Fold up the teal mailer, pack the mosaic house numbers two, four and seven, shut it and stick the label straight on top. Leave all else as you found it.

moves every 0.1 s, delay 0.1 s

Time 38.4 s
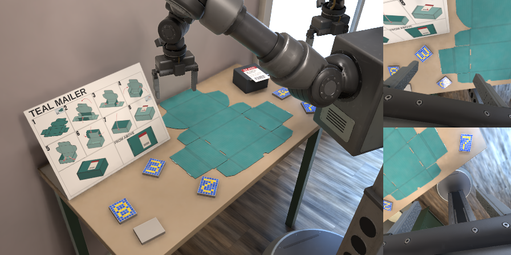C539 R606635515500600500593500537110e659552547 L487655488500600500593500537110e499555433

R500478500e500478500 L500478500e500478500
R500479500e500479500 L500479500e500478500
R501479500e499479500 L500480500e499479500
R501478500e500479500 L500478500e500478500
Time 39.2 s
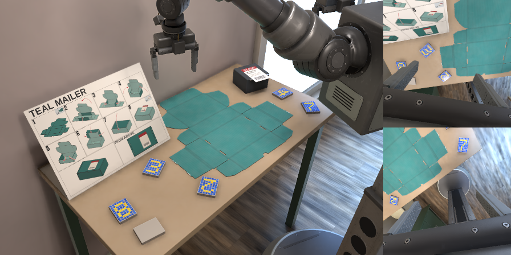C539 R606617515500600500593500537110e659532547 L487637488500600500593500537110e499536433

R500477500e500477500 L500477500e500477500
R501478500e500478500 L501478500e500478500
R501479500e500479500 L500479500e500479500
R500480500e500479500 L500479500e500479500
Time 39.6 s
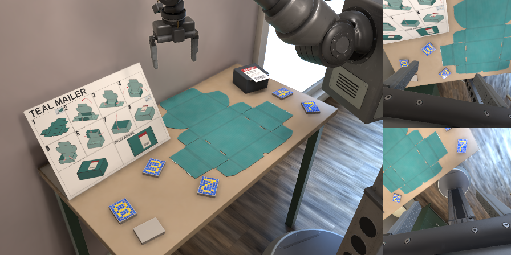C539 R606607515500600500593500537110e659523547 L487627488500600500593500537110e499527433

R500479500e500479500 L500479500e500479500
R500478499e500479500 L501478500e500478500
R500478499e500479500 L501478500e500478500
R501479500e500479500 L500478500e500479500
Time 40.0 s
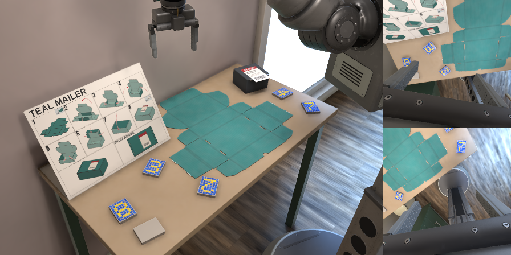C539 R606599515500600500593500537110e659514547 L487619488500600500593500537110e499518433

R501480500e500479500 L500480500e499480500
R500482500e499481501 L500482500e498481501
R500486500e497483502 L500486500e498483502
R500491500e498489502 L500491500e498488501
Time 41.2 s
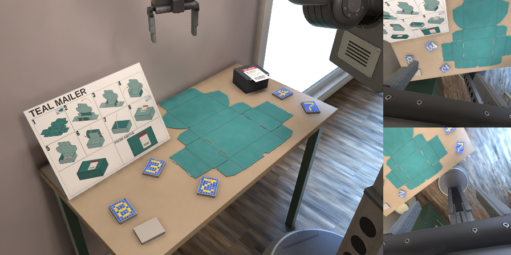C539 R606589515500600500593500537110e658505547 L487609488500600500593500537110e499509433

B502500523
L500499498 B504500538
L499500497 B506500551
R497500498 B507500560
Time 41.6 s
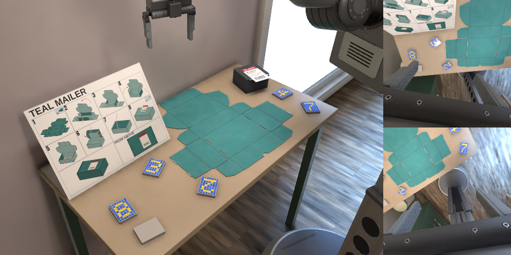C539 R599589512500600500589500546110e647505550 L483609472500600500588500547110e500508420

B507500567
L499500499 B507501570
B507501570
B507500566
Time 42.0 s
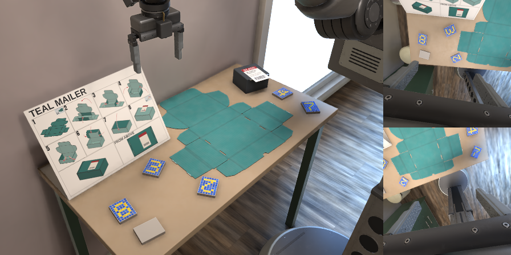C539 R585589505500600500578500562110e629505551 L479609445500600500578500562110e504509400

B506500558
L501499501 B506500550
L501499502 B504500538
B502500523
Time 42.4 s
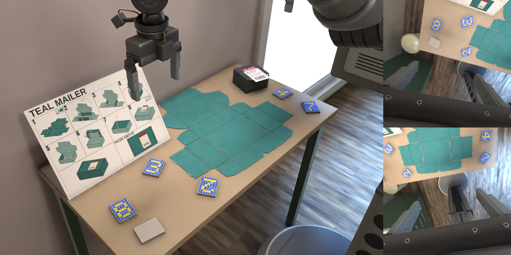C539 R573589496500600500566500575110e605505549 L480609417500600500566500575110e515509374

R502499502 L501499502
L502499503
L501499503
hold
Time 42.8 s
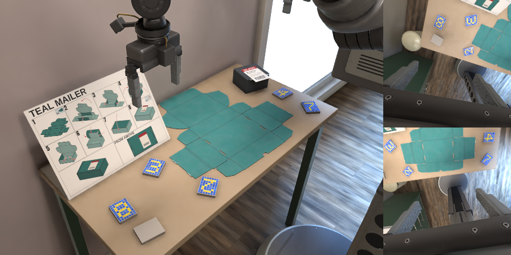C539 R573589495500600500565500576110e603505549 L481609416500600500565500576110e516509373

hold
hold
hold
hold
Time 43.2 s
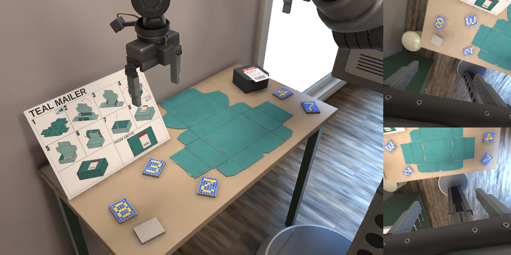C539 R573589496500600500565500576110e604505549 L480609416500600500565500576110e516509374

hold
hold
hold
R498507504500506500460 L504501493502500500470
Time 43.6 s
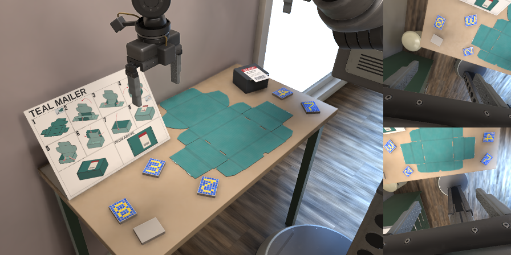C539 R573589496500600500565500576110e604505549 L481609416500600500565500576110e516509374

R496515509500513500460 L510502485504500500500
R494528516501523500460 L519505474508501500500
R493539523501532501460 L527510467511502501500e532521440
R493545526501537501460 L532517466513503501500e540520442
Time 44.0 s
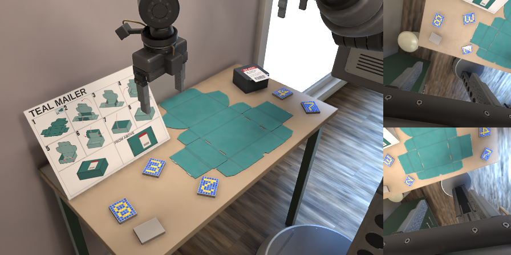C539 R571600502500600501585500553071e600513554 L487611407500599510566492575081e524515356

R494547527501538501460 L534521468514503501500e545518449
R494549530500540501460 L535528475515504502500e543520456
R494554533500543501460 L537537482515506503500
R495558535500546501460 L537546491515508505500
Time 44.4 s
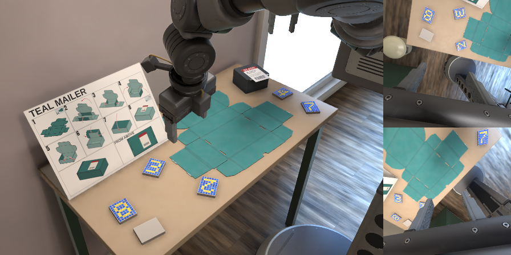C539 R568617512500600501600500507049e597524560 L499621397498596529570481569080e537521341

R495558536501547501460 L535551502514510506500
R495559537501548501473 L531554513513512507500
R495559538500548501500 L528556525511513508500
R496559539500548501500e510547522 L523553535508514508500
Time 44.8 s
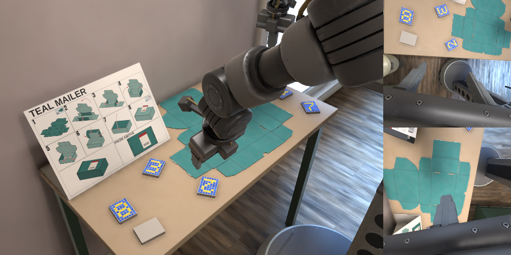C539 R566644529500600502578501437000e597550573 L514644401495587549583476550080e541538331

R496559540500549501500 L519551544505515509500
R497559540500548501500 L515547549504515509500
R498559539500548501500 L513544553502515509500
R498558538500548501500 L511540555501516509500
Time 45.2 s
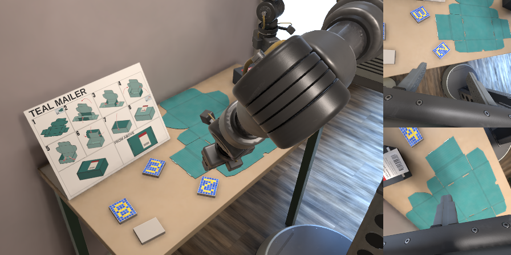C539 R565666543501600501528501404000e601565579 L520662417496583555593483533080e527555334

R498556534500546502500 L509537558500517508500
R498552531500542501500 L507535560499517508500
R498547526500538501500 L505534561498517507500
R498541520500533501500 L505532561498517506500
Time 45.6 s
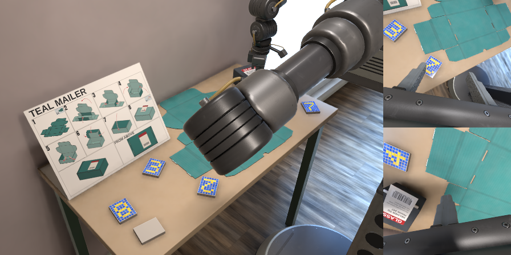C539 R565688556501600501466501406000e607584582 L523678441499583556599494509080e513581349

R498536515500527501500 L504530563497518506500e475546562
R498533511500521501500 L505528564497519506500e477540569
R499531507500514501500 L505526564497519505500e481532572
R499528504500509501500 L506525564497520504500
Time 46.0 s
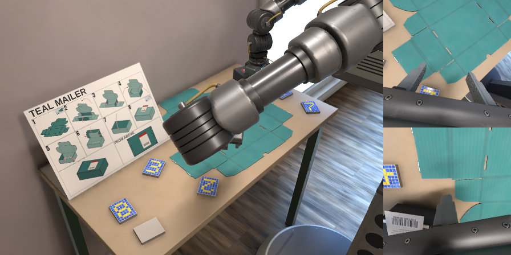C539 R564705562501600500434500425000e610599579 L525691471508585551598503480080e501604381

R499521502 L506523564496520503500
R500514500 L507520565496521502500
R500506499500500500500 L509517566497522501500
R500501500 L511516564497523500500
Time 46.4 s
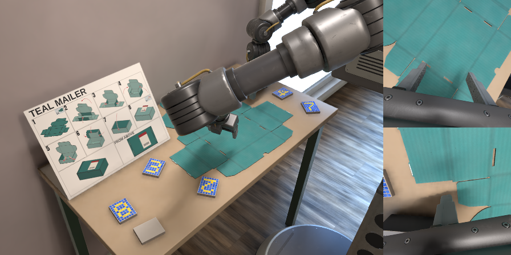C539 R564712563500600500431500428000e610604576 L528700497520588543587504451080e499612413

L512516562498523499500e513502584
L512517555498521498500
L510520543498516498500
L506522528499511499500
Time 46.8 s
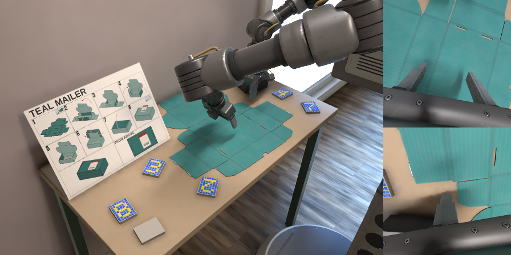C539 R564711563500600500431500428000e610604577 L533707518533588534571501430080e504612438

L502523513
L500521504
L499517499500500500500
L498512499
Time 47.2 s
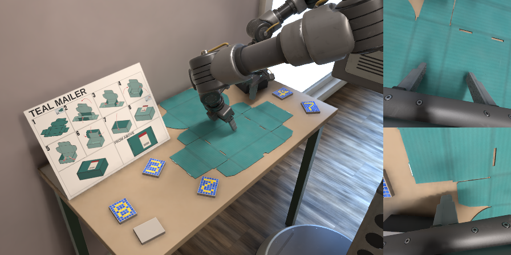C539 R564711563500600500431500428000e610604577 L534716523536588531566500425080e514617452

L500508500
L500509499
hold
hold
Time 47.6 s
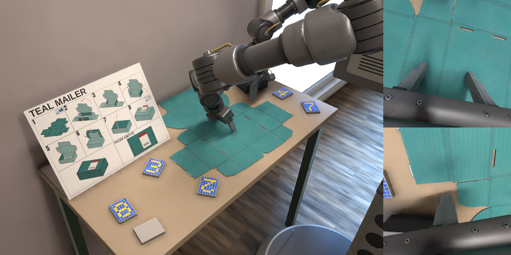C539 R565711562500600500431500428000e610604576 L534716523536588531566500425080e514617453

hold
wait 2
R498501502
hold
hold
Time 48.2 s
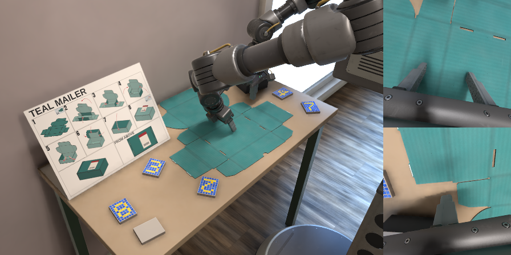C539 R564711563500600500431500428000e610604576 L534716523536588531566500425080e514617452

R499501501
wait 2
R498504501
R498507501
R497511500
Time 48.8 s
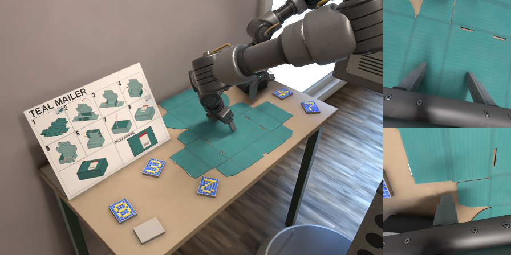C539 R564712563500600500431500428000e610604576 L534716523536588531566500425080e514617452

R497514499
R496514497
R494511496
R493507496
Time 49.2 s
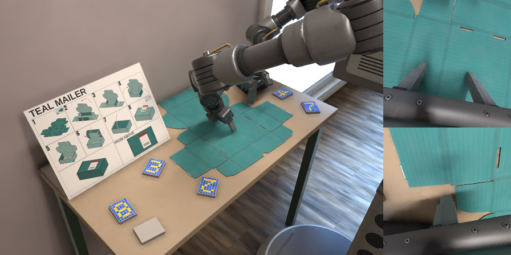C539 R563717561500600500431500428000e608608572 L534716523536588531566500425080e514617452

R494503497
R494498496
R495494497
R494487497
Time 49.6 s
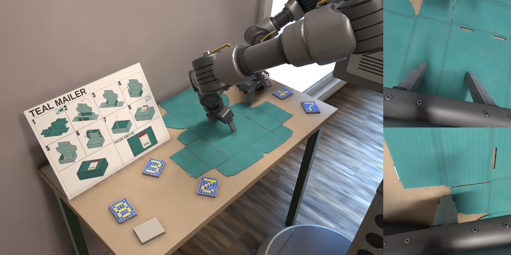C539 R562717560501600501431501428000e606608570 L534716523536588531566500425080e514617453

R492482495499500501500
R489478492498500502500e498484508
R485477488496500504500e499483509
R480478484494500506500
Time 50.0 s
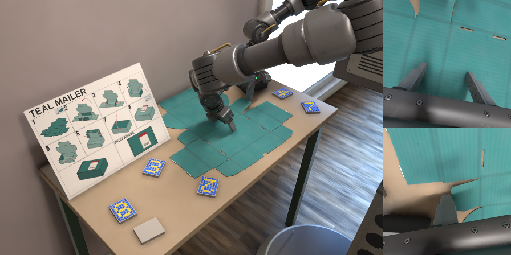C539 R559708559499600499430499428000e606602574 L533716523536588531566500425080e514617453

R476482481492500508500
R473489478491499510500
R473495478490499511500
R473500478490500511500
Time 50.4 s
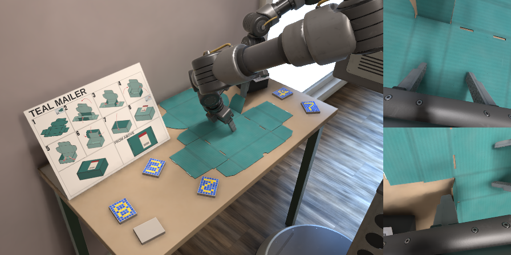C539 R551703551488599490432485429000e607600576 L533716523536588531566500425080e514617453

R475505480491500510500
R476512482492500509500
R478517485494500507500
R482520488496500505500
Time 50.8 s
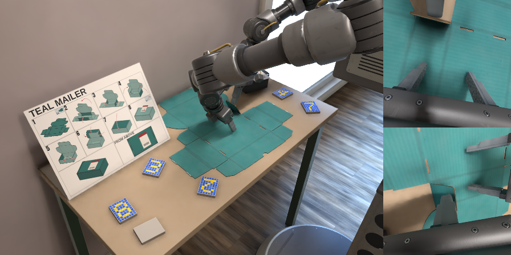C539 R541705543475594478435467431000e608605574 L533716523536588531566500425080e514617452

R487521492497500503500
R492520496
R496516499
R498510501
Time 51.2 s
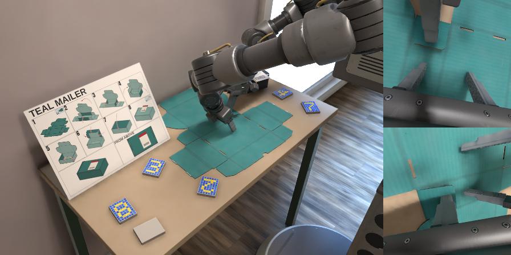C539 R537713540472593475436462433000e605612566 L533716523536588531566500425080e514617452

R500506502
R500501502
R501496502
R504486503500503499500
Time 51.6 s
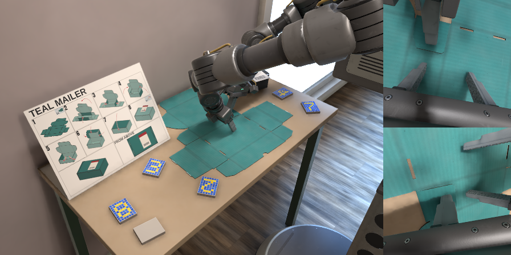C539 R537714540472593475436463433000e605612566 L533716523536588531566500425080e514617452

R508477504499507497500
R514470501497513495500
R519469496496519493500
R525477485496525491500
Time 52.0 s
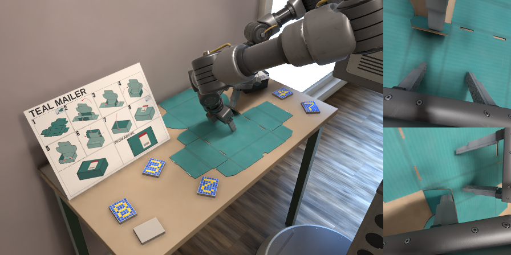C539 R541704540473593477426464442000e609609573 L533716523536588531566500425080e514617452

R528487475496529489500e510503506
R530498464496531488500
R528504458497532489500
R525508456498533490500
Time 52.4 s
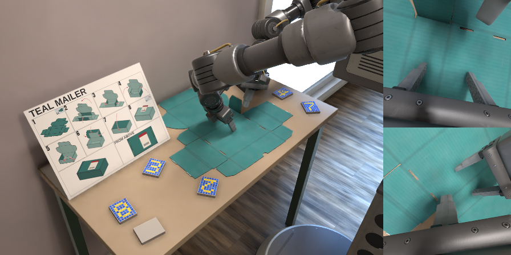C539 R554700526479596483404476485000e614612574 L533716523536588531566500425080e514617453

R523509458499533491500
R520509460500533491500
R519509461500534491500
R517508461501534491500e480513464
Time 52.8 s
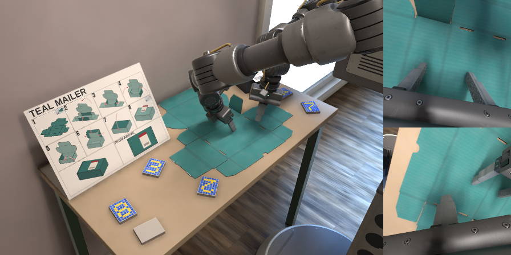C539 R563703509485598491406488530000e611622563 L533716523536588531566500425080e514617453

R518508461501534491500e472502464
R518508461501534491500e468495463
R518509463501533492500e471493462
R516511467501529493500e476494464
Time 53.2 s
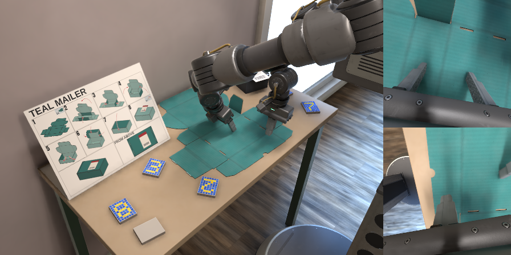C539 R571706493494600498429497570000e599621548 L533716523536588531566500425080e514617452

R515513471501523494500e483497468
R511512480500516495500e491502477
R507510488500509497500
R504506496
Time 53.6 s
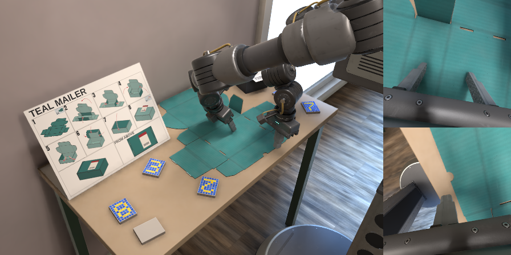C539 R576710484499600500447499585000e595621539 L533716523536588531566500425080e514617453

R501503499
hold
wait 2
R498503501
R498506502
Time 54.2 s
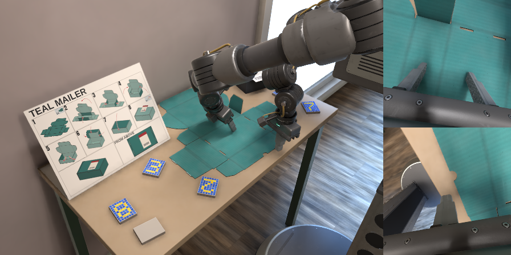C539 R576711483500600500448500586000e595622537 L533716523536588531566500425080e514617452

R498510503
R497513504
R496514505
R495512506
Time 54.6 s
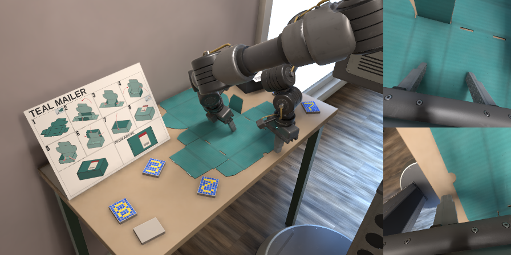C539 R576715484500600500448500586000e596624537 L533716523536588531566500425080e514617452

R494508507
R494503507
R493500507499500502500
R494498506498500503500
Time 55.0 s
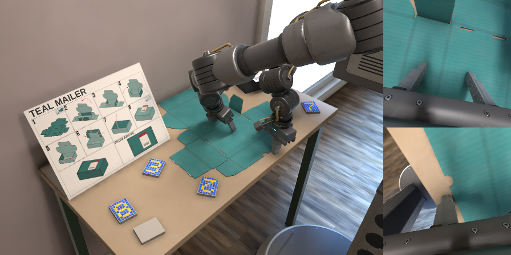C539 R574718486500600500448500585000e597624538 L533716523536588531566500425080e514617453

R495496506495500506500
R495494505493500510500
R495493506492500514500
R494492506492499516500e523500537
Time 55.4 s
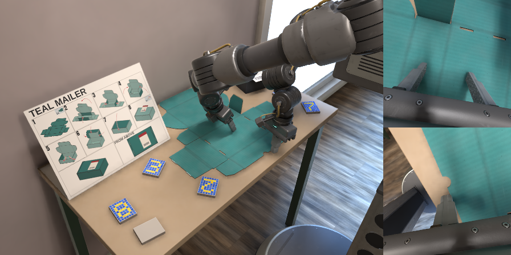C539 R574716486491599492447502585000e603625548 L533716523536588531566500425080e514617453

R494492507494497516500e520498532
R493492507498495515500
R492492507504491513500
R491492508508489511500
